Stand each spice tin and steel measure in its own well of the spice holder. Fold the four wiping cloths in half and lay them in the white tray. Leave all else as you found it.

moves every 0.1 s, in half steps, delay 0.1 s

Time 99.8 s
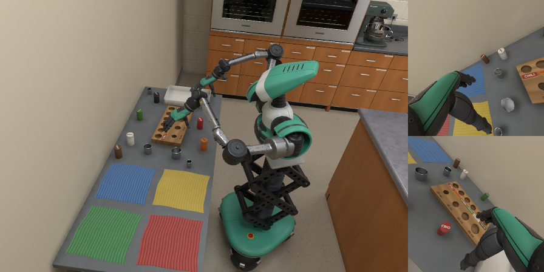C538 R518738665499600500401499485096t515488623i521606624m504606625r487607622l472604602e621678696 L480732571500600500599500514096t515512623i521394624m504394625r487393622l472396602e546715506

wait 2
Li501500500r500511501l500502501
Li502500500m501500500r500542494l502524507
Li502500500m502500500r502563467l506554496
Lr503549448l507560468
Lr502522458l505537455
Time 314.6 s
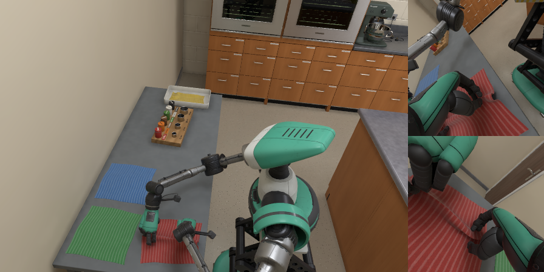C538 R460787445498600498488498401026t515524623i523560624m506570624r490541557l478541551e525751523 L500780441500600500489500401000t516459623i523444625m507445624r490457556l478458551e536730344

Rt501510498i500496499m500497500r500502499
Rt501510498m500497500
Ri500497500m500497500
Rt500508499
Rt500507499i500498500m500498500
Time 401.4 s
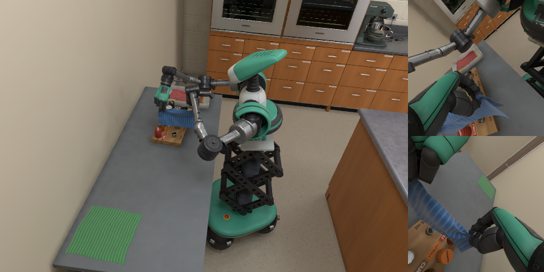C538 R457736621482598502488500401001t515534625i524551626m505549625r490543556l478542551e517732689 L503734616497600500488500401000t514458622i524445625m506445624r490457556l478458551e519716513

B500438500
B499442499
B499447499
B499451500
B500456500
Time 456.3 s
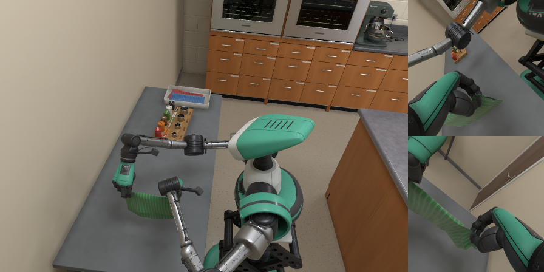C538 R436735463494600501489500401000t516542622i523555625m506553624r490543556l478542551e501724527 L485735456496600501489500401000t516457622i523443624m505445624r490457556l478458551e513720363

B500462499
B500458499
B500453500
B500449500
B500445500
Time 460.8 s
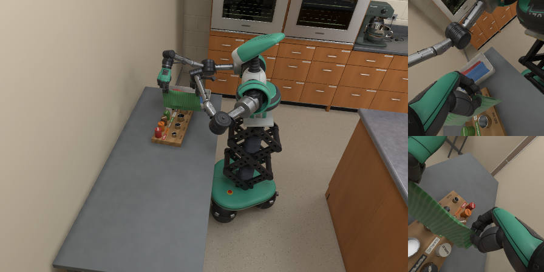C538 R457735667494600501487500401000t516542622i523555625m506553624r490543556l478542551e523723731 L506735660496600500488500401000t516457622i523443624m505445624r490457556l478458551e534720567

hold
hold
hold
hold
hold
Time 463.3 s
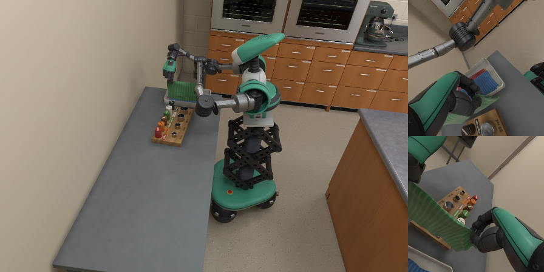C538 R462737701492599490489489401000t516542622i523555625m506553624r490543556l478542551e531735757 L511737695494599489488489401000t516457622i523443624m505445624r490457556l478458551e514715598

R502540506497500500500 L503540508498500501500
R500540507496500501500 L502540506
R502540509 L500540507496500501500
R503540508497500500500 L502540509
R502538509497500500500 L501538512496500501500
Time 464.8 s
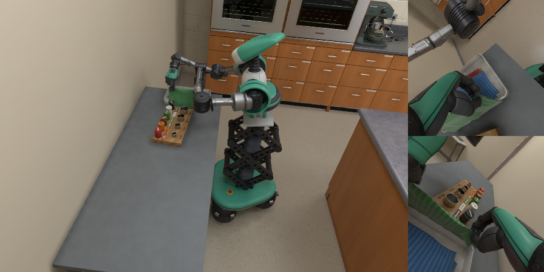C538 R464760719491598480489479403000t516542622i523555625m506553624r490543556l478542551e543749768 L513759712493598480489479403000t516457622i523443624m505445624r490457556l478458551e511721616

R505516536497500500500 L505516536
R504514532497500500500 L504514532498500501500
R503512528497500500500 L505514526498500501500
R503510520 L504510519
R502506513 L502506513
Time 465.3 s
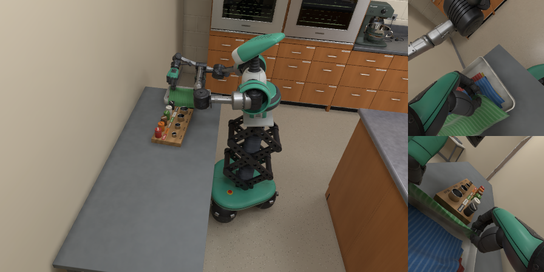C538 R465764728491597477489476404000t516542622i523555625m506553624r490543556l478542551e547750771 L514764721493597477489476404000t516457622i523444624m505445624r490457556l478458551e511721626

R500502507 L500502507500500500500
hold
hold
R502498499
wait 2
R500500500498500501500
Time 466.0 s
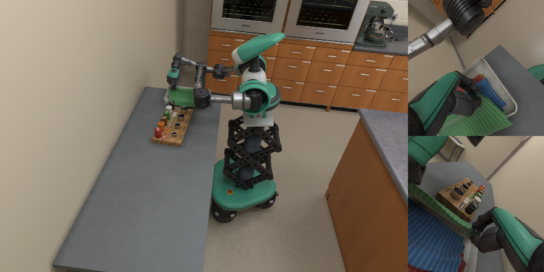C538 R466765730491597477489476404000t516542622i523555625m506553624r490543556l478542551e547750771 L514765723493597477489476404000t516457622i523444624m505445624r490457556l478458551e511722628

L501500502
R501502504 L502502506
R501504512 L501506512
R504510519 L502510519
R504512525502500499500 L504512525
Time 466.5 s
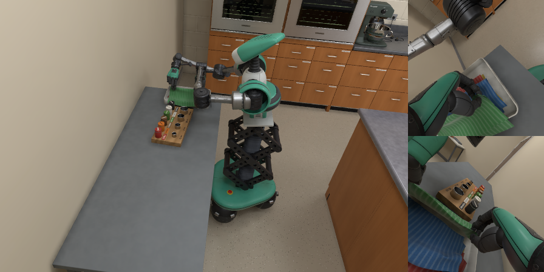C538 R466765731490597477489476404000t516542622i523555625m506553624r490543556l478542551e548750772 L514765724493597477489476404000t516457622i523444624m505445624r490457556l478458551e511722629

R505514526503500500500 L505512526502500499500
R503514528 L505512526
R504514525 L503514528503500500500
R504514525 L503514528e504498522
R504514525502500499500 L504516525e503486520
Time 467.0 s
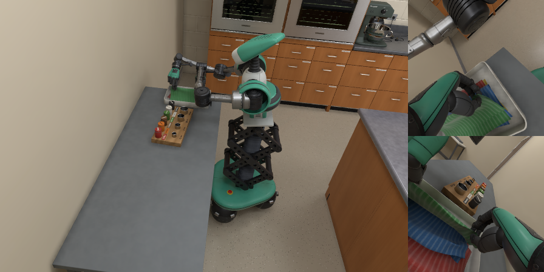C538 R466769738490597478489477403000t516542622i523555625m506553624r490543556l478542551e550751774 L515769731493597477489477403000t516457622i523444624m505445624r490457556l478458551e513724635

R502516526 L504514525503500500500e503482520
R502516526503500500500 L504514525e504490519
R504516525 L502516523
R504514522 L503514520
R503512518502500499500 L503512518503500500500
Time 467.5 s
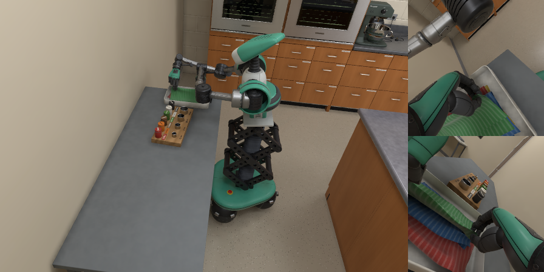C538 R467773744490597479489478403000t516542622i523555625m506553624r490543556l478542551e551751775 L516773738494597479489478403000t516457622i523444624m505445624r490457556l478458551e514721641

R502508513 L502510513
R502506509 L502508509
hold
hold
L500498500
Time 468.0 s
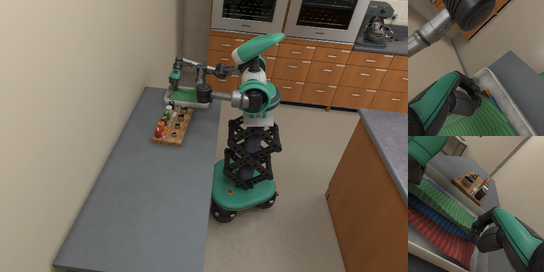C538 R468776748491597480489479403000t516542622i523555625m506553624r490543556l478542551e552751776 L517776741493598480489479403000t516457622i523444624m505445624r490457556l478458551e515723644

hold
hold
R499498498 L500498497498500501500
R499498496498500501500 L499498496496500501500
R500498490494500502500 L500496493494500499500
R499496488491500502500 L500496490493500500500
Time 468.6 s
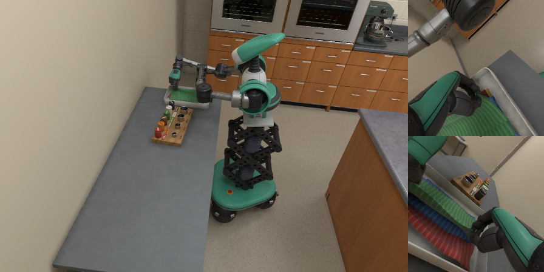C538 R467776747490597479489478403000t516542622i523555625m506553624r490543556l478542551e552751776 L516775741493597478489478403000t516457622i523444624m505445624r490457556l478458551e515722644

R499496488491498502500 L499496488491500502500
R498496487493498500500 L499496488491500502500
R499496486493500500500 L498496487493500500500
R499496488493500500500 L498496487493500500500
R500498490493500500500 L499496488493500500500
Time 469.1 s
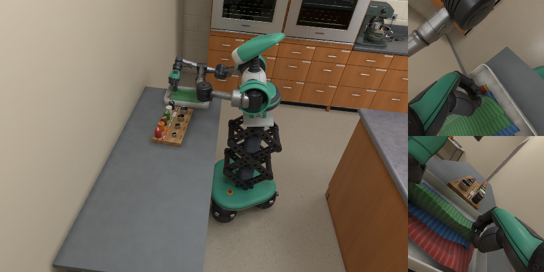C538 R467775744490595472490471405000t516542622i523555625m506553624r490543556l478542551e552752775 L516775738492596472489471405000t516457622i523444624m505445624r490457556l478458551e515721645

R500498490493500500500 L501496492493500500500
R500498493 L501498494496500501500
R499498496497500500500 L501498494
L499498496498500501500
hold
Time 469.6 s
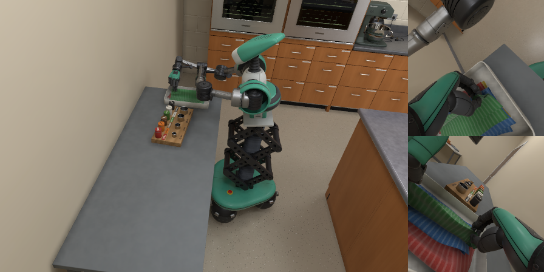C538 R467774742489594467490466406000t516542622i523555625m506553624r490543556l478542551e551753774 L516774735492594467489466406000t516457622i523444624m505445624r490457556l478458551e515720645

hold
hold
R501496494 L500496497
R500492490 L500492490
R498488484 L500488483
R497486480e498496501 L498486481
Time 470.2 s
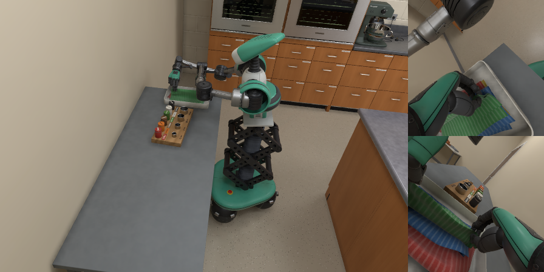C538 R467774741490594467490466406000t516542622i523555625m506553624r490543556l478542551e551753773 L516773734491594467489466407000t516457622i523444624m505445624r490457556l478458551e515719644

R499484478 L497486480
R500482480498502501500 L499486478
R499482478 L500484480499500498500
R499484478 L500484480
R497484480 L497484480
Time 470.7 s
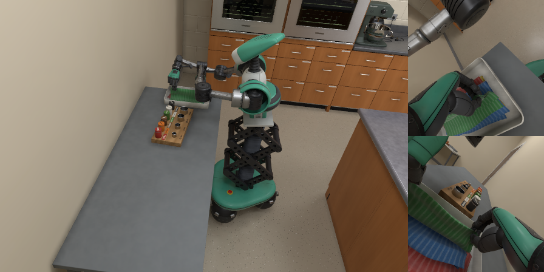C538 R466770735489594467489466407000t516542622i523555625m506553624r490543556l478542551e551753773 L515769729492594467489466407000t516457622i523444624m505445624r490457556l478458551e513718639

R497486480 L497484480e496486481
R499484478 L500484480
R499484478 L500484480
R499484478 L498484481
R498484481 L497486480
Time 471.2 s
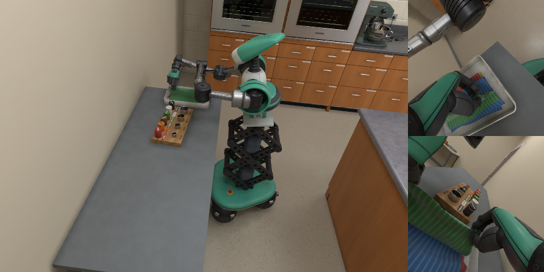C538 R465766730489594467489466407000t516542622i523555625m506553624r490543556l478542551e549752772 L515765724492594467489466407000t516457622i523444624m505445624r490457556l478458551e512715634

R498486484 L500488483
R498488484 L499488486
R499490488 L500490490
R500492493 L500492493
R499496496
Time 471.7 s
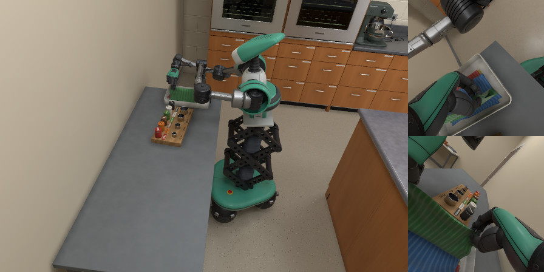C538 R465762725489594467489466407000t516542622i523555625m506553624r490543556l478542551e548752770 L514762719492594466489466407000t516457622i523444624m505445624r490457556l478458551e511714630

hold
hold
hold
hold
hold
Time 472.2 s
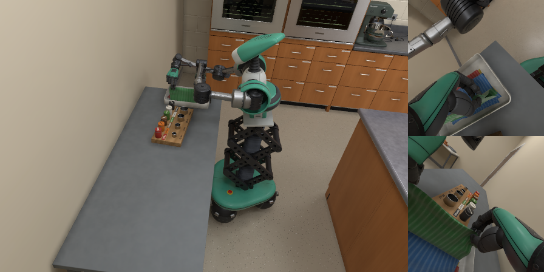C538 R465762725489594467489466407000t516542622i523555625m506553624r490543556l478542551e547752770 L514762719492594466489466407000t516457622i523444624m505445624r490457556l478458551e511714629

hold
hold
hold
hold
hold
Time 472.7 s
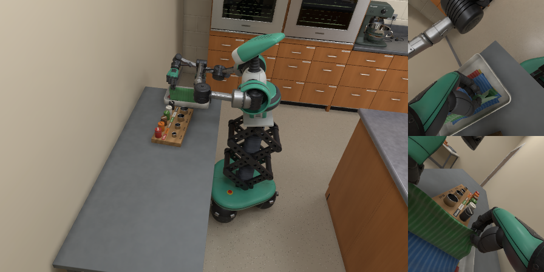C538 R465762725489594467489466407000t516542622i523555625m506553624r490543556l478542551e547752770 L514762719492594466489466407000t516457622i523444624m505445624r490457556l478458551e511714629

hold
hold
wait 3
R502500499
R501502502 L500502500
R502506503 L500508503
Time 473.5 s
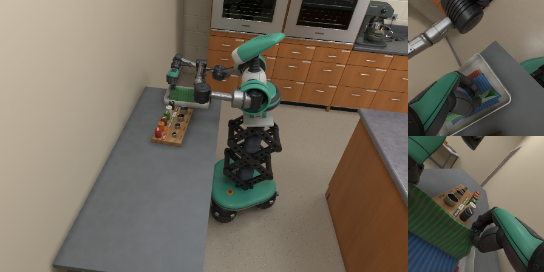C538 R465762725489594467489466407000t516542622i523555625m506553624r490543556l478542551e548752770 L514762719492594466489466407000t516457622i523444624m505445624r490457556l478458551e511714629

R501512504 L500512507
R501514504 L501514512
R500514507 L501516512
R503514510 L503516510
R504516512499500498500 L502514509500500503500
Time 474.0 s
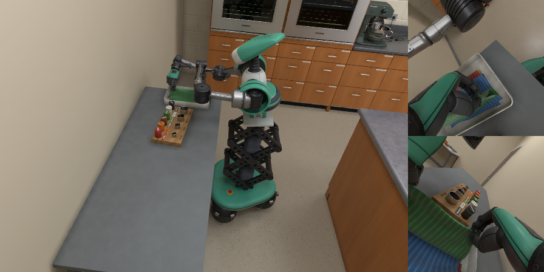C538 R465765726489594467489466407000t516542622i523555625m506553624r490543556l478542551e548753770 L514765721492594466489466407000t516457622i523444624m505445624r490457556l478458551e511716631

R502514513 L500514510
R501514514 L501512512498500501500
R501514514498500501500 L503512510
R502512516 L503512510497500500500
R504512515 L501512512
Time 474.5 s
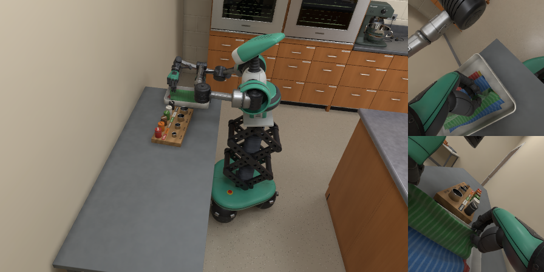C538 R465769729489593466489465407000t516542622i523555625m506553624r490543556l478542551e550754771 L514769724491593465489465407000t516457622i523444624m505445624r490457556l478458551e512717634

R504512515497500500500 L502512513
R502512516 L502512513498500501500
R502512516 L502512513
R502510516498500501500 L502512513497500500500
R503510518497500500500 L501510514497500500500
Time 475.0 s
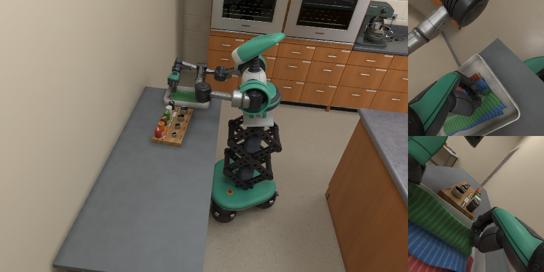C538 R466773734489593464489463408000t516542622i523555625m506553624r490543556l478542551e551755772 L515772727491593464490463408000t516457622i523444624m505445624r490457556l478458551e513718639

R503510518497500500500 L501510514
R503510518 L501510514498500501500
R502510516498500501500 L502510513497500502500
R502510519496500501500 L504508515
R502508519 L504508515497500500500
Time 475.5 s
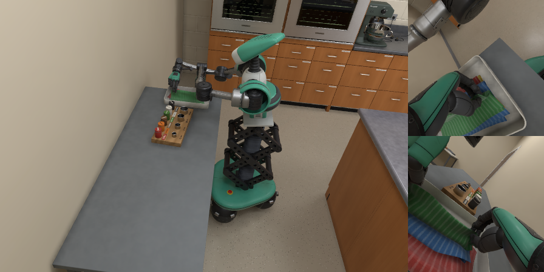C538 R467775738489592462489461409000t516542622i523555625m506553624r490543556l478542551e552755773 L515775731491592461490460409000t516457622i523444624m505445624r490457556l478458551e515719644

R502506516497500500500 L502508513497500500500
R502504513 L500506510497500500500
R503504510498500501500 L500504507498500501500
R500502507498500501500 L502504506498500501500
R501502504
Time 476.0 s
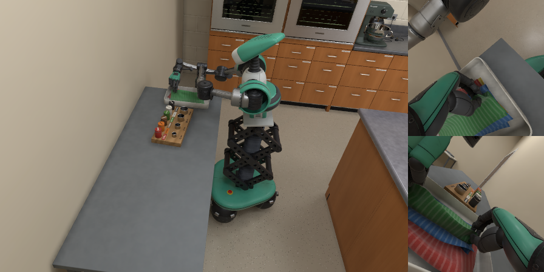C538 R467777742488591459489458410000t516542622i523555625m506553624r490543556l478542551e553755773 L515777734491591459490458410000t516457622i523444624m505445624r490457556l478458551e516720649

hold
hold
hold
R501500502503500500500 L500500503503500500500e499494498
R502500506504500499500 L500500507504500499500
R502502509506500498500 L500502507506500498500
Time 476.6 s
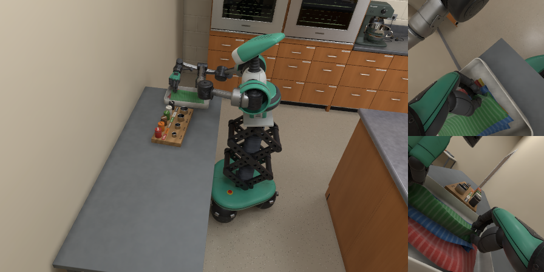C538 R467778743488591460489459410000t516542622i523555625m506553624r490543556l478542551e553755773 L516778735490591459490458410000t516457622i523444624m505445624r490457556l478458551e517720649

R499502508507500500500 L502502509506500498500
R500502507506498501500 L500502507507500500500
R500502507504498499500 L500502507507500500500
R501500504504500499500 L501502504
hold
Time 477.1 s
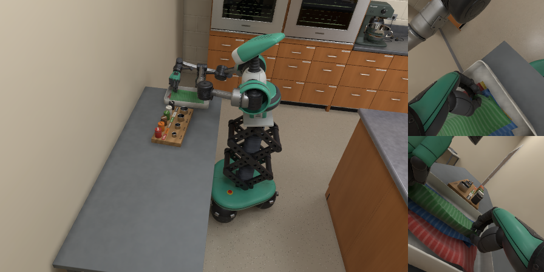C538 R467778745489593464490463408000t516542622i523555625m506553624r490543556l478542551e552754774 L516778737492593464490464407000t516457622i523444624m505445624r490457556l478458551e516721648

R501500502
hold
hold
hold
Rt500504498i499498499m500499499r500499502l500499501 L501498502502500499500t500496498i499502499m500501498r500501502l500501501
R501498502502500499500t499494501i500505500m500507501r500499503l501499503 Lt499507501i500495500m501494500r500501504l501503503
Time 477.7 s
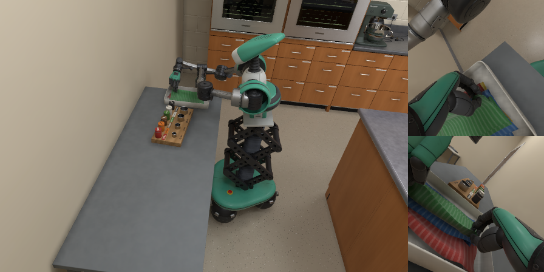C538 R467779746489593465490464407000t516542622i523555625m506553624r490543556l478542551e552754774 L516778737492593465489464407000t516457622i523444624m505445624r490457556l478458551e516721648

R501500504503500500500t499487502i501510501m500512501r500498508l501498507 L501500504503500500500t499515502i501491501m501489501r500502508l501502507
R501500504503500500500t499486502i501511501m500512501r500499505l500499504 L501500504504500499500t499516503i501491501m501489502
R500500503503500500500i500507501m500507501 L502500503504500499500t500510502m500494501r500501505l500500504
R500498503504500499500i500502500r500500502l500500502 L502498503
R501498504 L501498504503500500500l500500501
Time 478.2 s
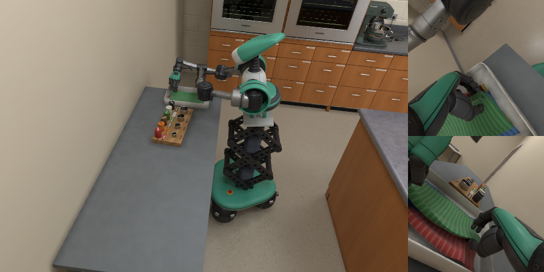C538 R467779747489594468490467406023t515528624i524566626m506566625r490541563l478540556e552753775 L516778739492594468489467406024t515473625i524434625m506434625r490460565l479461558e516722648

Rr500500502
R501500502502500499500r500500502l501500501 L501500502503500500500
R501500502l501500501
hold
L500500500502500499500
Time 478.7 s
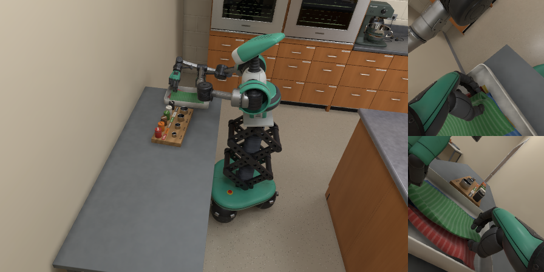C538 R467779748490595469489468406024t515527624i524566625m506566625r490541566l479539559e552753775 L516778739492595470489469406025t515473625i524433625m506434625r490460566l478461559e516722648

R500500500501500502500
hold
hold
hold
R501494502502500499500 L501498504
R501490504 L500494510503500500500
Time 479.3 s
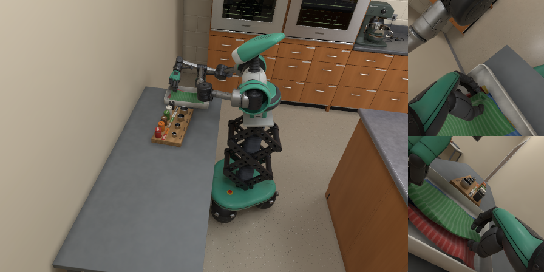C538 R467779748490595470489469406024t515527624i524566625m506566625r490541566l479539559e552753775 L516778740493595470489469405025t515473625i524433625m506434625r490460566l478461559e516722647

R502486506504500499500 L502492516506500501500
R502484509507500500500 L504490519506500501500
R500482507507500500500 L503486518506500501500
R501478504507500500500 L501482514506500501500
R501478504507500500500 L500480510506500498500
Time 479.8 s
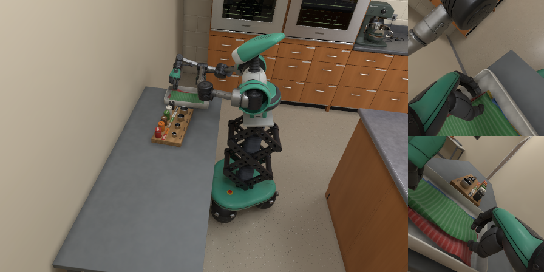C538 R468775750490596475489474404024t515527624i524566625m506566625r490541566l479539559e552751776 L517776744492596474489474404025t515473625i524433625m506434625r490460566l478461559e517722649

R501476502 L502476506506500498500
R500476500504500499500 L501476502506500501500
R500474500506500498500 L500474500506500501500
R500476497506500498500 L500474500504500499500
R499476496504500499500 L500474497504500499500e494486489
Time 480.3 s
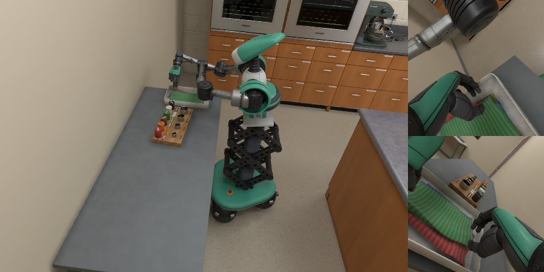C538 R468769750491598480489479403024t515527624i524566625m506566625r490541566l479539559e551748777 L517770745493598479489479403025t515473625i524433625m506434625r490460566l478461559e516721648

R499478496506500501500e498488507 L501476494504500499500e494480485
R501478494 L500476493504500499500e494480485
R500476493504500499500 L500474493504500499500e495478486
R500478493504500499500 L500476493504500499500e495480484
R500482493504500499500 L500478493504500499500e495486484
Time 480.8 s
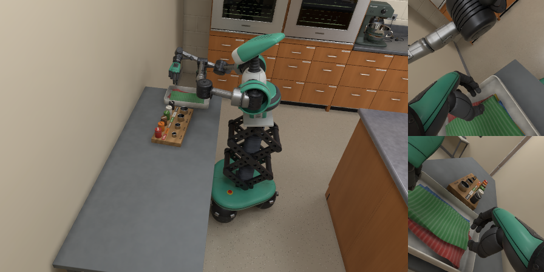C538 R468763749492598484489483402024t515527624i524566625m506566625r490541566l479539559e550745778 L517763744493598483489483402025t515473625i524433625m506434625r490460566l478461559e515716645

R500484493 L500482493504500499500e496492488
R499488496503500500500 L499486496
R500490497 L500490497
hold
L500498500
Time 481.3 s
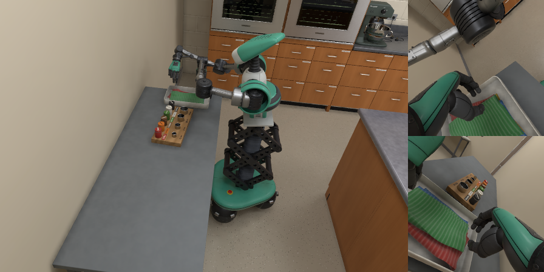C538 R468759748491599487489486402024t515527624i524566625m506566625r490541566l479539559e549743778 L517760743494599486489485402025t515473625i524433625m506434625r490460566l478461559e514714642

L500498500
hold
R500498500t500497500i500504500m500503500 L500496497503500500500t500502500i500498500m500497500
R502490499502500499500t500491500i500509500m500509500 L500486490504500499500t500508500i500492500m500492500e494488479
R500480497504500499500t500486500i500514500m500514500 L497472480507500500500t500513500i500487500m500487500e492482469
R502470496507500500500t500483500i500516500m500516500 L496458468510500500500t500516500i500484500m500484500e490486453
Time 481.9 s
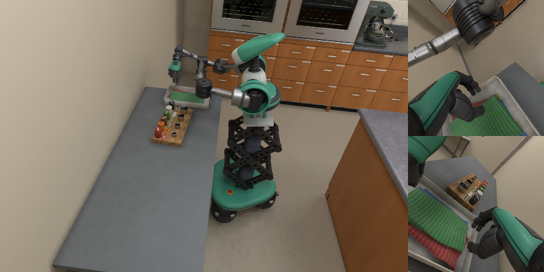C538 R468758748492599487489487402036t515521624i524572625m506573626r490541566l479539559e548743778 L517758742494599488489488401035t515478625i524428625m506428625r490460566l478461559e514713641

R504462495509500498500t500483500i500517500m500517500 L497448460514500499500t500517500i500483500m500483500e489490446
R505462496509500498500t500483500i500516500m500516500 L497448452513500498500t500518500i500483500m500483500e490492437
R503460498509500498500t500489500 L496452448512502499500
R504462499507500500500 L497462442507502500500t500506499
R508462497507500500500 L496470438504500499500
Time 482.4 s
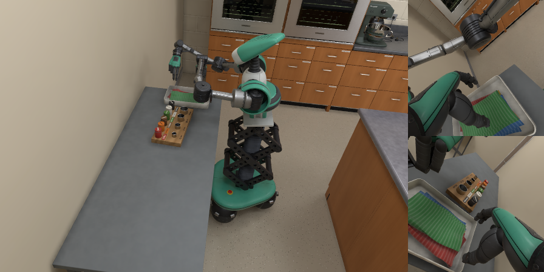C538 R468749747493600495488494401083t515497624i524596626m507596626r490541566l479539559e546739778 L515745730494600500488499401084t515503625i524404625m506404625r490460566l478461559e511710625

R513464498507500500500 L495478434
R519466498507500500500e504480512 L497482432
R526470498e514480522 L497486432
R530476500502500499500e517486522 L497488432
R534482499 L497488432
